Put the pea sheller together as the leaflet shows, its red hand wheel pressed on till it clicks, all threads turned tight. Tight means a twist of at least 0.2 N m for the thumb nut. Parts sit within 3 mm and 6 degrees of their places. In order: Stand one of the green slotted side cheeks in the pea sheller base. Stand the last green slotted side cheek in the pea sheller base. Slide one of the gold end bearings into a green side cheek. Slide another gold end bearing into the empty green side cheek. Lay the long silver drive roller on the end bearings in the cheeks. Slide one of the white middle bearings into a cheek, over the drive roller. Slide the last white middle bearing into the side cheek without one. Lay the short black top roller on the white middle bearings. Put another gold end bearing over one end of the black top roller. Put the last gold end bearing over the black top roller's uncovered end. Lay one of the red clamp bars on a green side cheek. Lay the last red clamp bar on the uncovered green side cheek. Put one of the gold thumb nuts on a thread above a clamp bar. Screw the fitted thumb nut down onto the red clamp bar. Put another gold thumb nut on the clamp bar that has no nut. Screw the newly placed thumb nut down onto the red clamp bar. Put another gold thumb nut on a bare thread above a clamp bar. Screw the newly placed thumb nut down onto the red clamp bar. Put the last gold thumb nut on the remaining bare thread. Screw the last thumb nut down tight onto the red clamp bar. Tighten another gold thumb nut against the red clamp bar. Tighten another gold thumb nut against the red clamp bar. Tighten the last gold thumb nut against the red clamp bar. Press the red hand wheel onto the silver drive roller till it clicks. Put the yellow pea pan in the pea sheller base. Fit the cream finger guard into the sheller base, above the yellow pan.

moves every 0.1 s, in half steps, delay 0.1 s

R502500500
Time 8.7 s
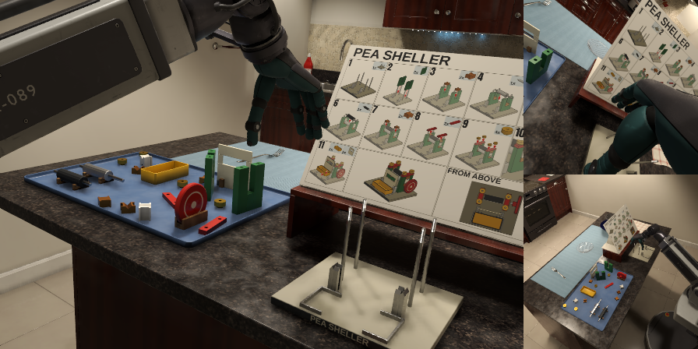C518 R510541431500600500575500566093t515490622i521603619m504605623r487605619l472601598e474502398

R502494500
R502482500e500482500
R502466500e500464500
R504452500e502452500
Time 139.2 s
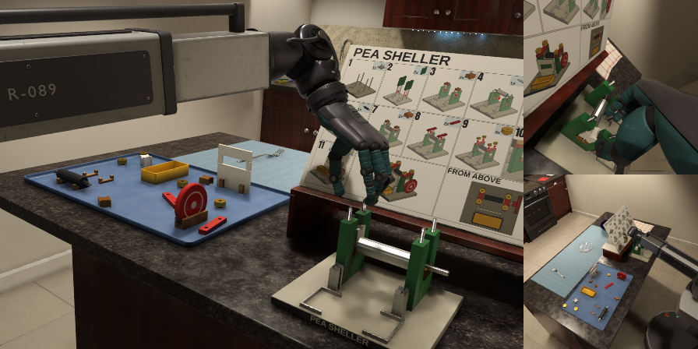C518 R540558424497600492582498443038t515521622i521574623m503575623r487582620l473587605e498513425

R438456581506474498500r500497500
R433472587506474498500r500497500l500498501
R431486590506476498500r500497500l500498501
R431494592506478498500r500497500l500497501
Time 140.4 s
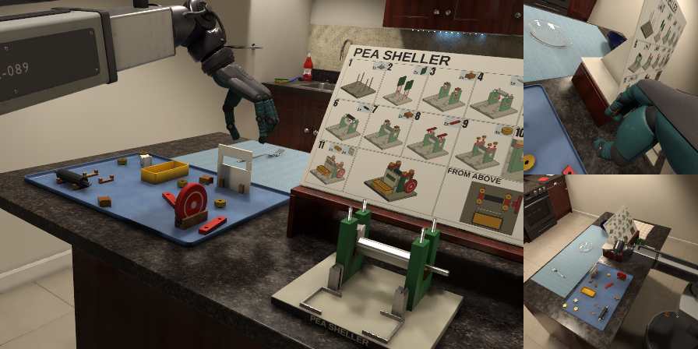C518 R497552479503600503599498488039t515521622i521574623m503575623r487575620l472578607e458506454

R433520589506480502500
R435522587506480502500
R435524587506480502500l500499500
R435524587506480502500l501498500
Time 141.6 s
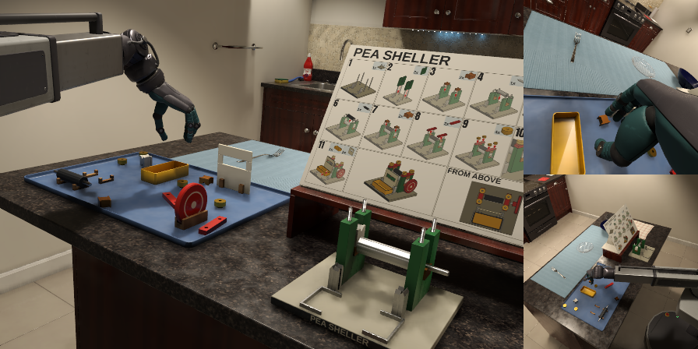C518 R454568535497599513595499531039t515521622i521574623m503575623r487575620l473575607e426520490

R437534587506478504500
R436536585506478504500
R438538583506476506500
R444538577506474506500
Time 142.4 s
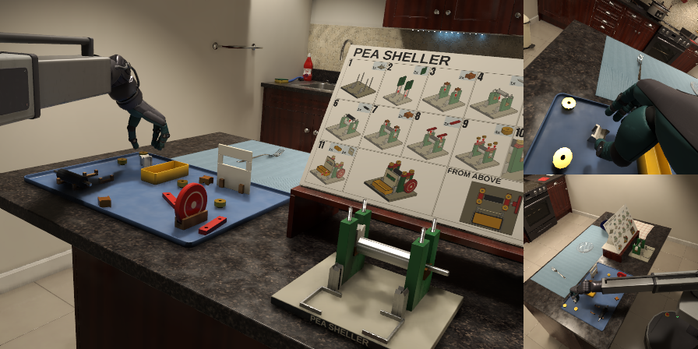C518 R431582564488598516580500559039t515521622i521574623m503575623r487575620l473575607e414532511

hold
hold
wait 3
R504498498
hold
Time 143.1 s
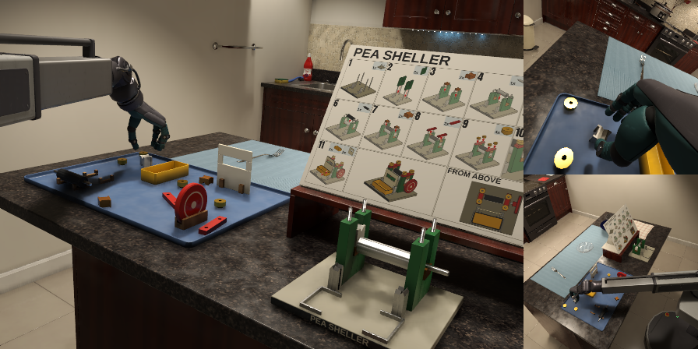C518 R431582565487598517580500560039t515521622i521574623m503575623r487575620l473575607e414533511

hold
R502502500
R504512500
R504524502
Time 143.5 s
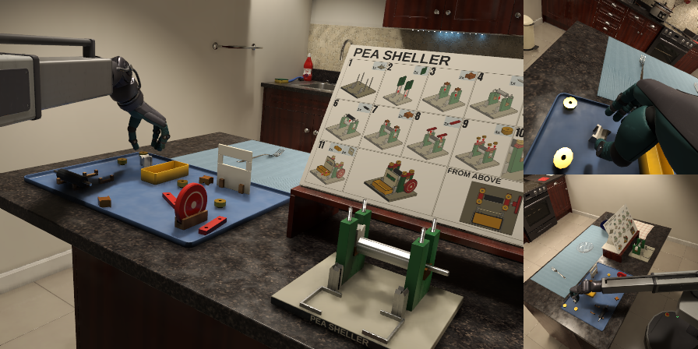C518 R431582564487598517580500560039t515521622i521574623m503575623r487575620l473575607e415533511

R504530502498500500500
R504532500
R502530498
R502524498
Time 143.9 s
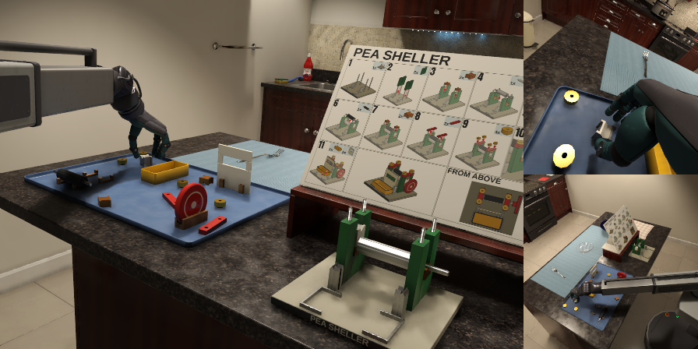C518 R431589565487598516580501560039t515521622i521574623m503575623r487575620l473575607e415538512

R502512500
hold
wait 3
Rt500502500i500496500m501498500r500498500l499494501
Rt500505500i500493500m501495500r500494500l499490501
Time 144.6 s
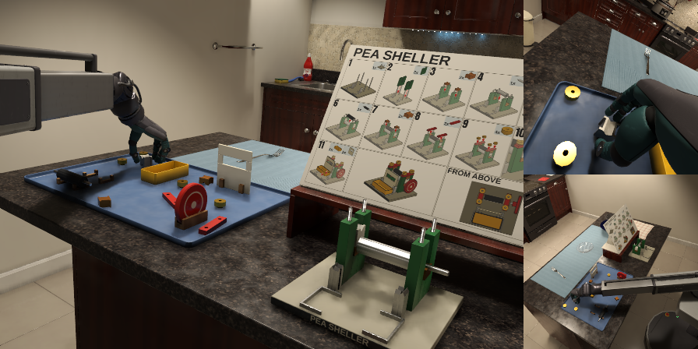C518 R431591565487598516580501560039t515521622i521574623m504574623r487575620l473574607e415541512

Ri500493500m500495500l500492500
Rt500505500i500493500m500495500r500494500l500498500
Rt500504500i500493499m500495500r500494500l500499500
Rt500504500i500493499m500495500r500494500l500496500
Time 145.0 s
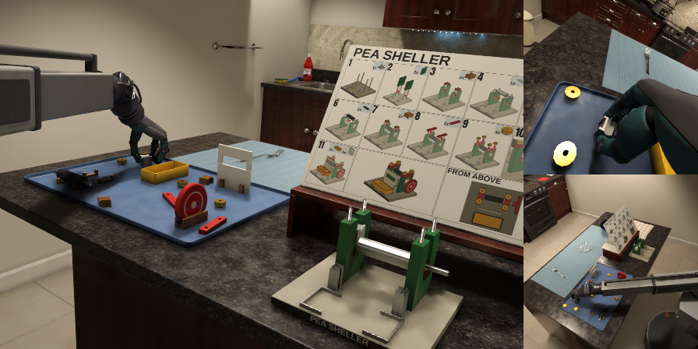C518 R431591565487598516580501560026t515526622i521566623m504568623r487568620l472566608e415541512

Rt500505500i500495499m500495500r500494500l500493500
Rt500500499i500501500m500495500r500494500l500493500
Rt500500499m500495500r500494500l500494499
Rt501508498i500498500m500499500r500497500l501500500
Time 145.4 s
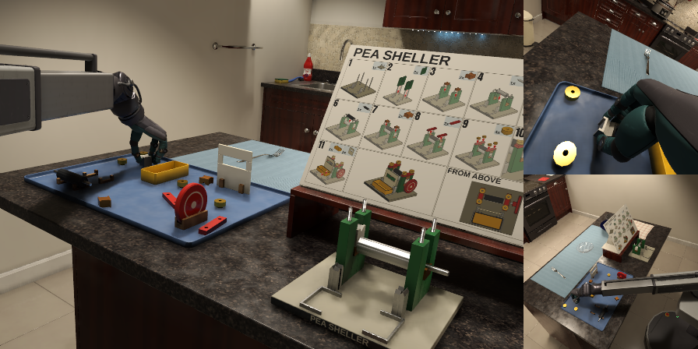C518 R431591565487598516580501560021t515527622i521563623m504563623r487560620l472559608e415541512

Rt502520494i499492498m500498498l500502500
Rt503529489i499486496m500495497
R502500500t503528488i499484495m500491496
Rt503525489i499482495m501489496
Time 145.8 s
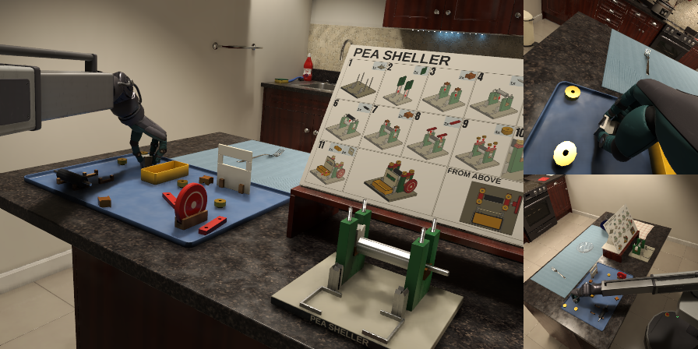C518 R431591565487598516580501560018t515532621i521564623m504565623r487558620l472560608e415541512

hold
hold
hold
Rr500505500l501507500
Rr501505500l500511500
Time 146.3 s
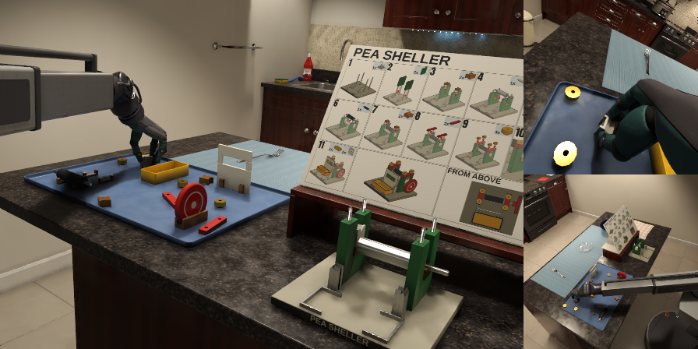C518 R431591565487598516580501560017t515532621i520564623m504564623r487558620l472560608e415541512

Rr501505500l500511500
Rr501505499l501511499
Rr500506500l501509499
Rr500507500
